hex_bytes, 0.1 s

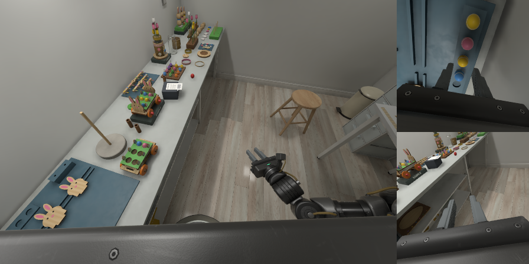R 248 601 327, -28 34 90, 96 0 30, 30. L -787 666 -29, 0 100 0, -95 0 30, 40. Base. Camera 750, 0 81 59, 100 0 0

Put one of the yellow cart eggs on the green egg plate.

800800800800800800BA98027FF84C800800800A36800800800
